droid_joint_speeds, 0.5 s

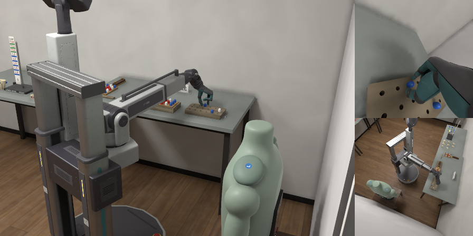R joints -4 96 155 -19 -64 32, 787 11 829, 0 0 -100, 91 -42 0, 11, tips 15 26 122, 15 69 123, 6 36 87, -9 31 78, -18 32 70. Torso joints 465. Base. Camera -931 -1347 1673, 67 62 -40, 69 -73 2

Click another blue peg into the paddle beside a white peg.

[0.00, -0.01, -0.003, 0.00, 0.01, 0.00, 0.97, 0.000, 0.012, -0.002, 0.000, -0.013, -0.002, 0.000, 0.000, 0.000, 0.000, 0.000, 0.000, 0.000, 0.000, 0.000, 0.000, 0.000, 0.000, 0.000]
